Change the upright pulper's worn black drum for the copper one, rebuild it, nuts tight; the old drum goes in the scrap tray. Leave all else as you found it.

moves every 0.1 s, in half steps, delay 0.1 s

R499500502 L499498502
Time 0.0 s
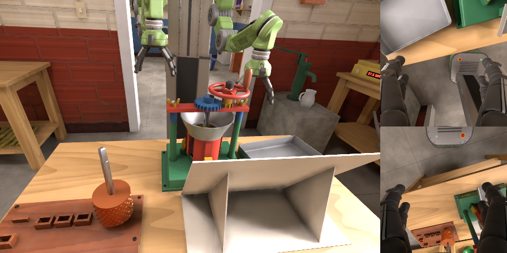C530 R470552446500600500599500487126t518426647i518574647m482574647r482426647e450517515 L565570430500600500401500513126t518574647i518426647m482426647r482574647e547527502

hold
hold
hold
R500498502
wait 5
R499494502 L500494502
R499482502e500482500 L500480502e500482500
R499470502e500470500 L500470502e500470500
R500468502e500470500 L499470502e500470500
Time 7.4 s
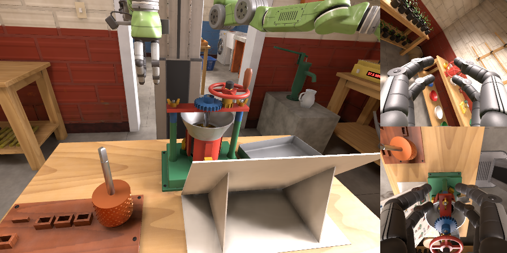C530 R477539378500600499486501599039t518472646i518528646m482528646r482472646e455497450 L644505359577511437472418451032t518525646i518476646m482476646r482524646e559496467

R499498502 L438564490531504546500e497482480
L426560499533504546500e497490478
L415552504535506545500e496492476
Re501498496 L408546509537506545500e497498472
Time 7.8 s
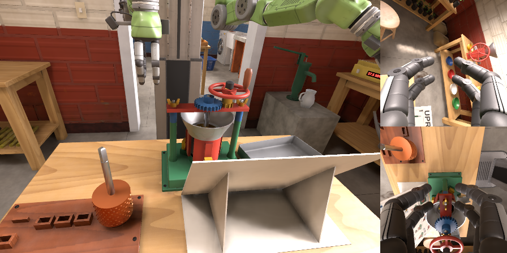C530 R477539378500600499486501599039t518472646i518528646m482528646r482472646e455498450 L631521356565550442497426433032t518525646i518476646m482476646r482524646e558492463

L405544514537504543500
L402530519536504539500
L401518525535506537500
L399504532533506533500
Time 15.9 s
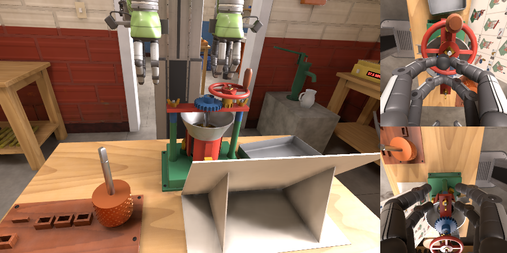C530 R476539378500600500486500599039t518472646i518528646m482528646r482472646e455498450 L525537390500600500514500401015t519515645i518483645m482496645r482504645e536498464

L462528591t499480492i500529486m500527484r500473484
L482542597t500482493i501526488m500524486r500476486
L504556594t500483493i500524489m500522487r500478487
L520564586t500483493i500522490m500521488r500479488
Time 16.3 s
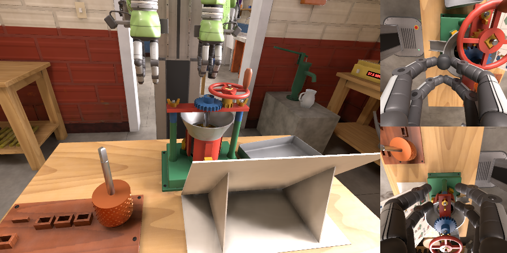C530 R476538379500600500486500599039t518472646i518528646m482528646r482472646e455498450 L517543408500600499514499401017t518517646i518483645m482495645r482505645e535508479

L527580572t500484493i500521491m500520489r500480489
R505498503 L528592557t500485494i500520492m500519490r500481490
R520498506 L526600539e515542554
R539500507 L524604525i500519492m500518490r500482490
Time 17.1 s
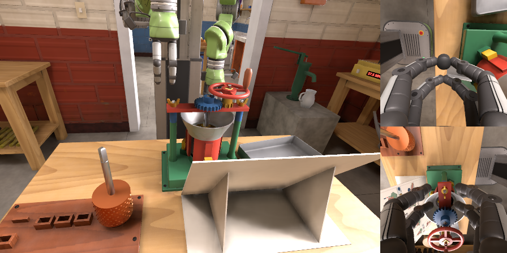C530 R489538380500600500486500599039t518472646i518528646m482528646r482472646e460498448 L527583427500600500514500401017t518517646i518483646m482495645r482505645e541530502

R601498517 L514606505
R599498518 L509604504
R596498516 L505594503
R590498516 L502578501
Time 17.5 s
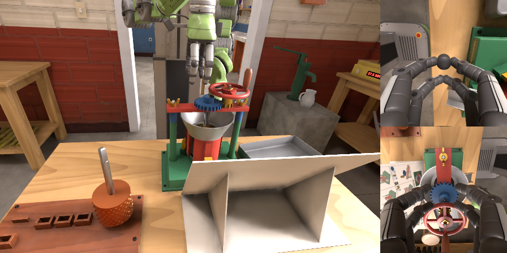C530 R511539384499600500486500599039t518472646i518528646m482528646r482472646e471497446 L530606428500600501514501401017t518517646i518483646m482495646r482505646e541537503

R575502513 L500558500
R560506512 L500538500
R541514509 L499520502
R526524506
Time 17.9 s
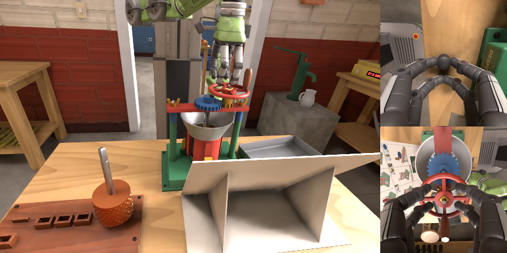C530 R528539386499600500486500599039t518472646i518528646m482528646r482472646e480497443 L531620428500600500514500401017t518517646i518483646m482495646r482505646e541540502

R514532505
R505534503
R499524502
hold
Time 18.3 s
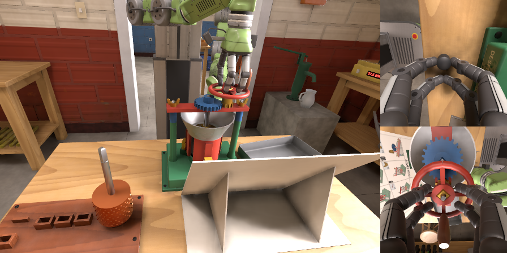C530 R533546387500600500486500599039t518472646i518528646m482528646r482472646e483501443 L531620427500600500514500401017t518517646i518483645m482495646r482505646e541540502

hold
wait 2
Rt500502500i500498500m500498500r500502500
Rt500504500i500495500m500495500r500505500
Rt500504500
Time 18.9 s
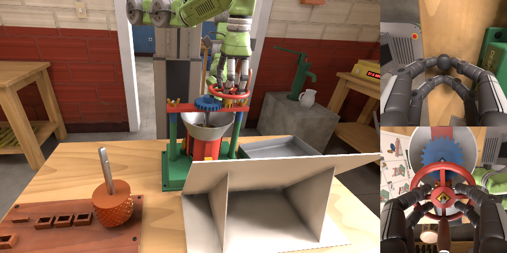C530 R533547387500600500486500599038t518473646i518527646m482527646r482473646e482502443 L531620427500600500514500401017t518517646i518483645m482495646r482505646e541540502

Rt500504500i500495500m500495500r500505500
Rt500504500i500495500m500495500r500505500 Lt500486495i500518493
Rt500504500i500495500m500495500r500505500
Rt500502500i500499500m500501500r500499500
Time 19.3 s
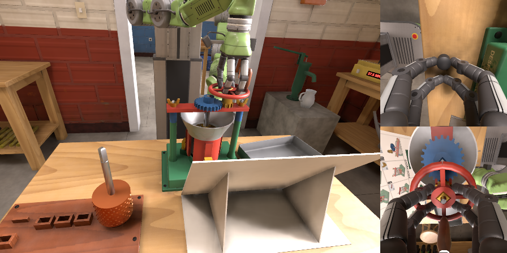C530 R533547387500600500486500599028t518478646i518522646m482522647r482478647e482502443 L531620427500600500514500401017t518517646i518483645m482495646r482505646e541540502

Rt500507497i500489496m500488496r500512496
Rt500516494i500477490m500476490r500524490
Rt500516494i500477490m500476490r500525490
R498496500t500514495i500479492m500479491r500523491
R498484500r500522491
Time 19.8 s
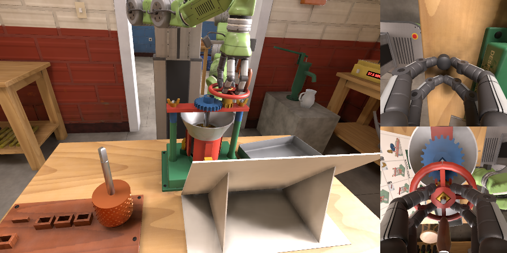C530 R533547387500600500486500599021t519481646i518518646m482519646r482481646e482502443 L531620427500600500514500401017t518517647i518483645m482495646r482505646e541540502

R499472502
R500458502i500478491m500477491r500523490
R499454502t499516493i500475488m500474488r500527488
R499466502t499518492i500472487m500472487r500529486
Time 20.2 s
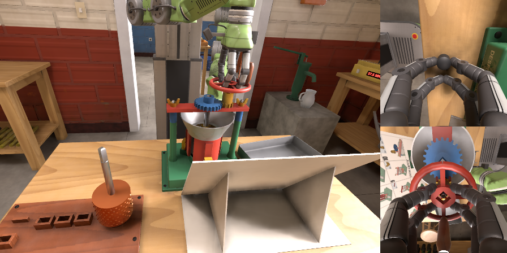C530 R533541387500600500486500599021t519481646i518518646m482518646r482481646e483499443 L531620427500600500514500401017t518517647i518483645m482495646r482505646e541540502

Rt499519492i500471486m500471486r500531485
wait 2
Lt500493498i500509497m500509496r500491496
Lt500501500i500501500m500501500r500499500
Li500499500m500499500r500501500
Lt500502500i500499500m500499500r500501500
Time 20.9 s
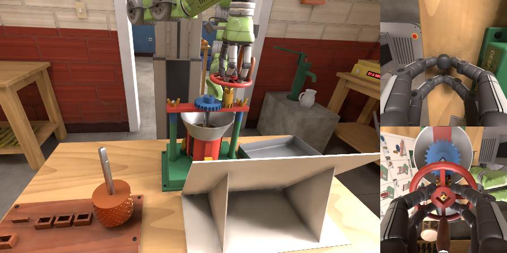C530 R533539387500600500486500599020t519482646i518518645m482518646r482481646e483496443 L531620427500600500514500401019t518518647i518482646m482494646r482506646e541540502

Li500498500m500498499r500502499
Lt500503500i500498500m500498500r500502500
Lt500509500i500491500m500487500r500513500
Lt500516500i500487501m500480501r500520501
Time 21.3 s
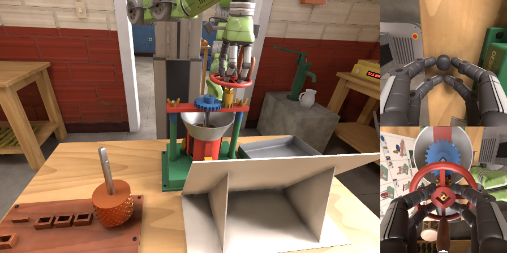C530 R533539387500600500486500599020t519482646i518518645m482518646r482481646e483496443 L531621428500600500514500401024t518520646i518479646m482491646r482509646e541540502

Lt500516500i500490501
Li500496500m500488500r500512500
Lt500499500i500499500m500493500r500507500
Lt500493500m500495500r500505500
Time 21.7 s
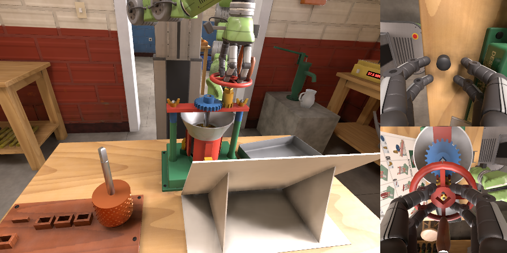C530 R533539387500600500486500599020t519482646i518518645m482518646r482481646e483496443 L531620428500600500514500401051t518537647i518469646m482472646r482527646e541540502

Lm500496500r500504500
hold
hold
hold
R485496499 L499486502m500502500r500500501
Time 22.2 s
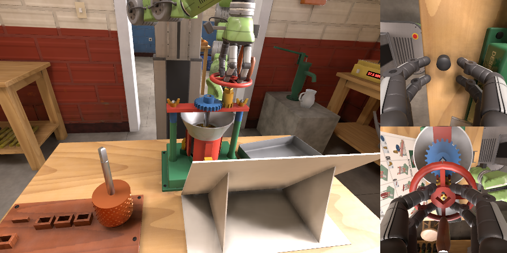C530 R533539387500600500486500599020t519482646i518518645m482518646r482481646e483496443 L531621428500600500514500401044t518530647i518469646m482468646r482532646e541540502

R467498498 L499464502r500499500
R441500495 L500436500i500501500m500503500r500498500
R416502493t499519491i501472486m501471485r501531484 L502412500500502500500i500502500r500497500
R401502488i501472486m501471485r501531484 L516404496500506500500r500498500
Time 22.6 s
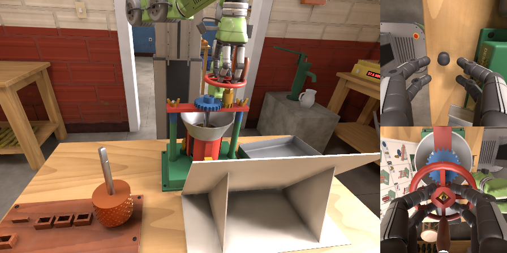C530 R526539386500600500486500599020t519482646i518518645m482518646r482481646e479498444 L531613428500600500514500401044t518530647i518469646m482470646r482531647e541539504

R394504488i501472486m501471485r501531484 L539408493500514500500
R392504488i501472487m501471486r501531485 L567424486500522500500
R392504486i501471486m501471486r501531485 L588444481502528500500
R392504486i501471486m501471485r501531485 L600460480501530498500
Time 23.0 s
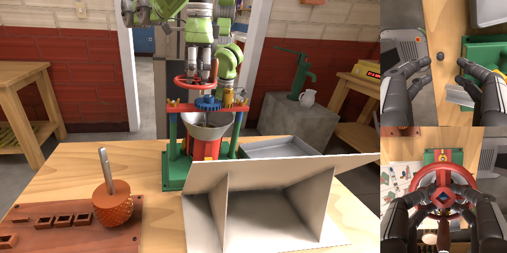C530 R504541383501600499486501599020t519482645i518518645m482518646r482481646e467500447 L539594426499600499505499400042t518530647i518471646m482471646r482529647e541534504

R392506486i501471486m501471485r501531485 L606464479500532498500
R392510488t498518492i502471486m502471485r502531485 L606464479500532498500
R392514488i502471486m502471485r502531485 L605462482501532498500
R393522490i502472486m502471485r502531485 L606462481501534498500
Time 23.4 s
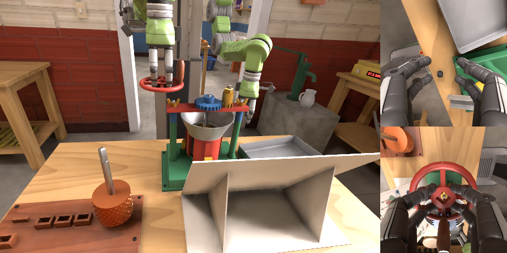C530 R482543380501600499486501599020t519482645i518518645m482518646r482481646e456502450 L561586421499600499482499402042t518530647i518471646m482471646r482529647e542530496

R395530492i502472486m502471485r502530485 L606464479500532498500
R402538494i502472486m502471485r502530485 L604464480500532498500
R406546495i502472486m502471485r502530485 L604464480500532498500
R411554496i502472487m502471486r502531485 L603462482500532498500
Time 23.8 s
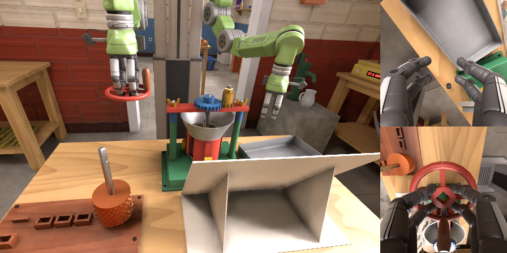C530 R459550378500600500486500599020t519482645i518518645m482518646r482481646e448506452 L584579417499600500458500409042t518530647i518471646m482471646r482529647e549525485

R413562498i502472486m502471485r502530485e474526504 L599464483500530498500
R418568501i502472486m502471485r502530485e476524504 L590468483500528498500
R422572502i502472486m502471485r502530485 L577472486500524498500
R424574501i502472486m502471485r502530485 L552480492500516498500
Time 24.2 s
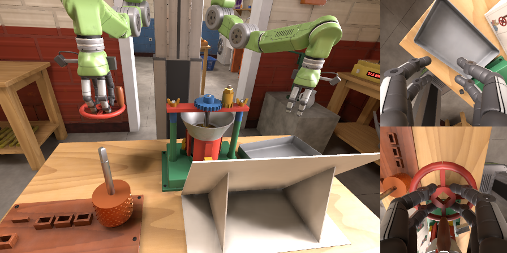C530 R440563376500600500486500599020t519482645i518518645m482518646r482481646e442512453 L605571412499600500439500421042t518530647i518471646m482471646r482529647e560518474

R426572501i502472486m502471485r502530485 L522490499500508498500
R427574503i502472486m502471485r502530485
R424574501i502472486m502471485r502530485
R428578500i502472486m502471485r502531485
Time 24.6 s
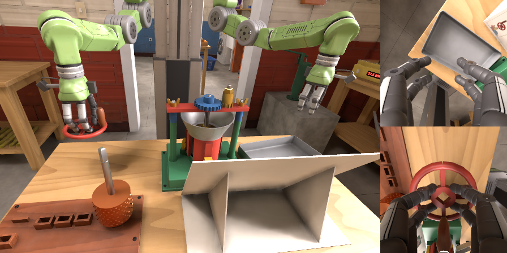C530 R424580376500600500486500599020t519482645i518518645m482518646r482481646e437518453 L612569411500600500433500426042t518530647i518471646m482471646r482529647e565516471

R438584500i502472486m502471485r502530485
R451588501i502472486m502471485r502530485
R461592501i502472486m502471485r502530485 L500498502
R476588502i502472486m502471485r502530485
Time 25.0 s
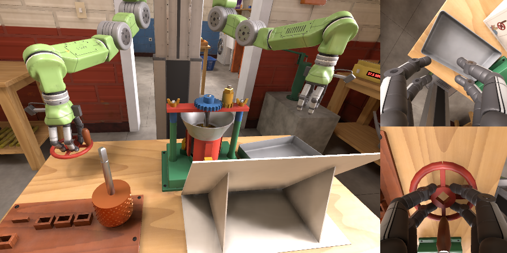C530 R411599376500600500486500599020t519482645i518518645m482518646r482481646e432523449 L612569411500600500433500426042t518530647i518471646m482471646r482529647e564516471

R488578501i502472486m502471485r502530485
R496562501i502472486m502471485r502530485
R500544502i502472486m502471485r502530485
R502524501i502472486m502471485r502531485
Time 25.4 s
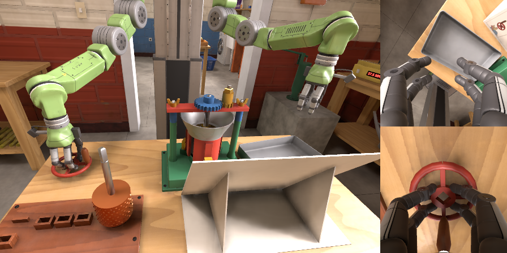C530 R407617376500600500486500599020t519482645i518518645m482518646r482481646e429527445 L612569411500600500433500426042t518530647i518471646m482471646r482529647e564516471

R502508501i502472486m502471485r502531485
R502498501500498500500i502472486m502471485r502530485
Ri502472486m502471485r502530485
Ri502472486m502471485r502530485
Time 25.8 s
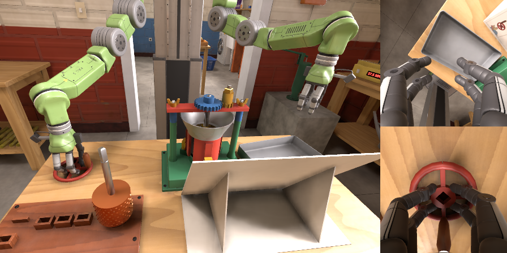C530 R407621376500600500486500599020t519482645i518518645m482518646r482481646e429527444 L612569411500600500433500426042t518530647i518471646m482471646r482529647e564516471

R500498502t499510496i501485494m501484494r501516494
Rt500499500i500499500m500499500r500501500
Ri500501500m500501500r500499500
Rt500499500i500501500m500501500r500499500
Rt500499500i500501500m500501500r500499500
Rt500498500i500502500m500502500r500498500
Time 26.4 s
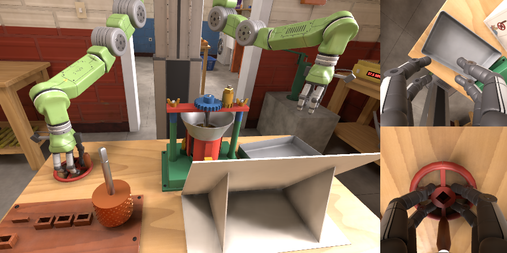C530 R407621376500600500485500599025t519479646i518520646m482520646r482479646e429527444 L612569411500600500433500426042t518530647i518471646m482471646r482529647e564516471

Rt499493500i500507500m500507500r500493500
Rt499492500i500508500m500509500r500492500
Rt499495500r500493500
Ri500503500m500503500r500495500
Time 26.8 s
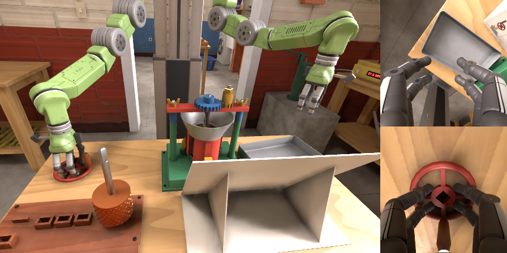C530 R407621376500600500485500599037t519473646i518526646m482526646r482474646e429527444 L612569411500600500433500426042t518530647i518471646m482471646r482529647e564516471

R499494502i500500501
R499484502t500501501r500498501
R500470500r500501500
R500462502m500499500r500503500
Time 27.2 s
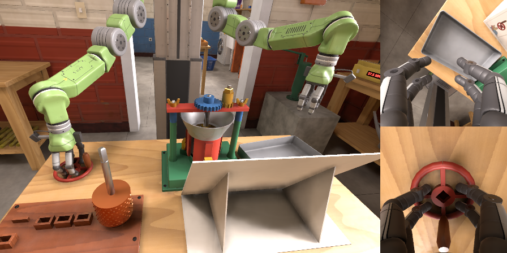C530 R407619376500600500485500599041t518472646i518528647m482529646r482469646e429527444 L612569411500600500433500426042t518530647i518471646m482471646r482529647e564516471

R500466502
hold
hold
hold
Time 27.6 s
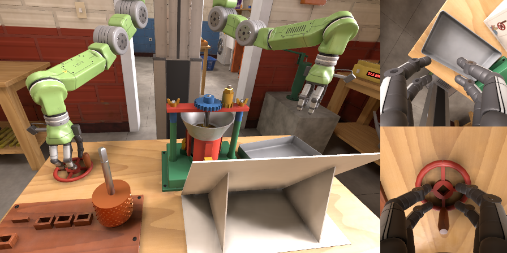C530 R407613376500600500485500599039t518472647i518528647m482528646r482471646e430526446 L612569411500600500433500426042t518530647i518471646m482471646r482529647e564516471

hold
hold
R503468503t500494499i500505499m500505500r500495500e503482503 Le500492500
R509438502t500489499i500511499m500511500r500489500
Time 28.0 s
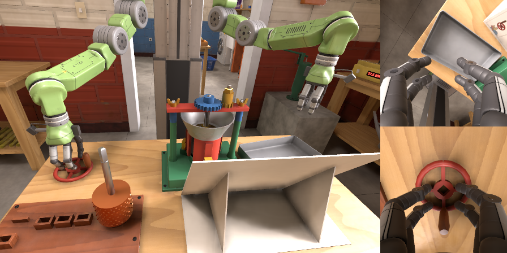C530 R407613376500600500485500599039t518472647i518528647m482528646r482472646e430526446 L612569411500600500433500426042t518530647i518471646m482471646r482529647e564516471

R525418500t500485500i500516500m500516500r500485500
R542414504t500483500i500518500m500518500r500483500
R558410501t500485500i500516500m500516500r500484500
R568416502m500510500r500490500
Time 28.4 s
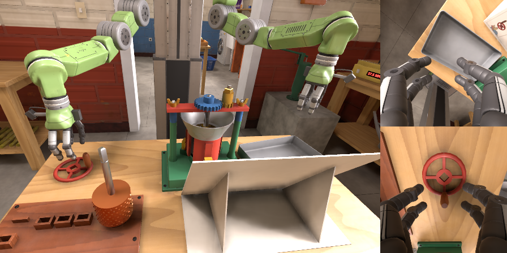C530 R412598376500600499486501599071t518456647i518543647m482543646r482457647e433522450 L612569411500600500433500426042t518530647i518471646m482471646r482529647e564515471

R573420503r500495500
R575422503
R577422502
R577422502
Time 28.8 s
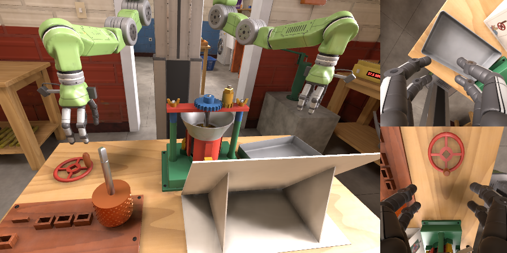C530 R427580376499600499486501599090t518447646i518553647m482553646r482448647e438518453 L612569411500600500433500426042t518530647i518471646m482471646r482529647e564515471

R577424502
R579424502
R581430504
R586436506
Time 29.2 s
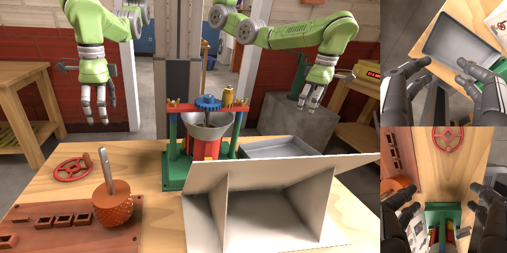C530 R444564376499600499486500599090t518447646i518553647m482553646r482448647e443513453 L612569411500600500433500426042t518530647i518471646m482471646r482529647e564515471

R590446508
R596454508
R599464512
R602474513
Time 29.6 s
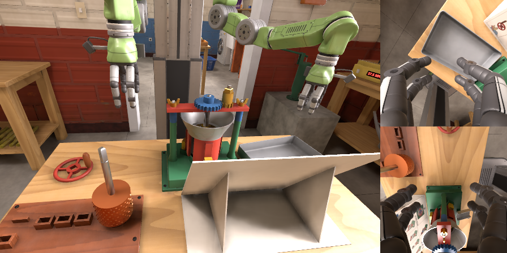C530 R464552378500600500485500599090t518447646i518553647m482553646r482448647e450507452 L612569411500600500433500426042t518530647i518471646m482471646r482529647e564515471

R602482515
R603490517
R605496516500502498500e544492486
R604498514
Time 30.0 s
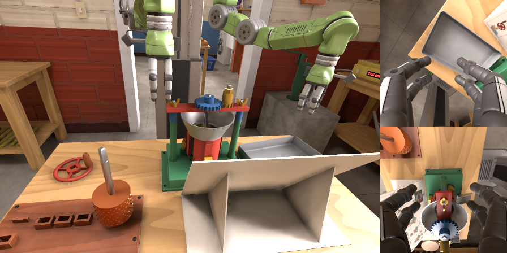C530 R486548380499600500485500599090t518447646i518553647m482553646r482448647e459505450 L612569411500600500433500426042t518530647i518471646m482471646r482529647e564515471

R596498514
R588500514
R573504514
R556510511
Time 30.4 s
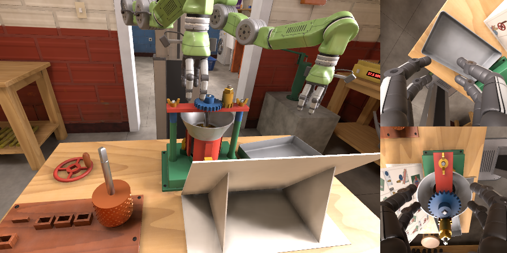C530 R508548383499600500487500599090t518447646i518553647m482553646r482447647e469504447 L612569411500600500433500426042t518530647i518471646m482471646r482529647e564515471

R537520508
R522530505
R509536504
R502536501
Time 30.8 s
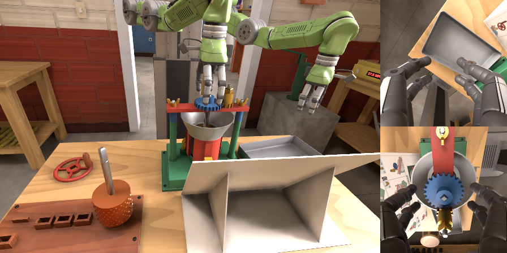C530 R518552385500600500487500599090t518447646i518553647m482553646r482447647e473506446 L612569411500600500433500426042t518530647i518471646m482471646r482529647e564515471

R499522502
hold
hold
hold
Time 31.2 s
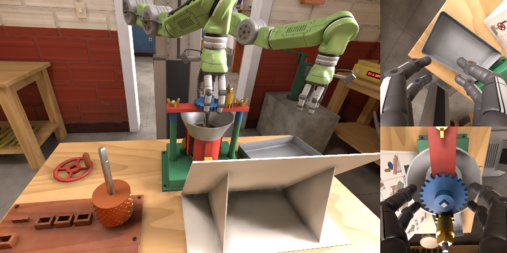C530 R518557385500600500486500599090t518447646i518553647m482553646r482447647e473509446 L612569411500600500433500426042t518530647i518471646m482471646r482529647e564514471

hold
hold
R496498501
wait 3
Rt500509500i500495500m500495500r500505500
hold
Rt500506500i500495500m500495500
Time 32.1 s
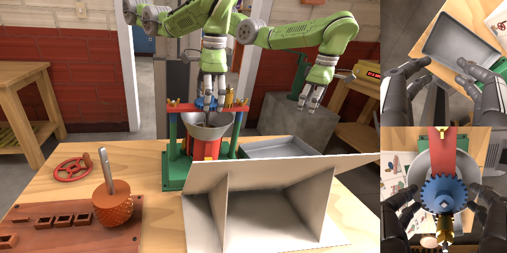C530 R518557385500600500486500599083t518452646i518551647m482551646r482450647e473509446 L612569411500600500433500426042t518530647i518471646m482471646r482529647e564514471

Rt500501500i500495500m500495500r500505500
Rt500499500i500495500m500495500r500505500
Rt501500500i500495500m500495500r500505500
Rt500502500i500495500m500495500r500505500
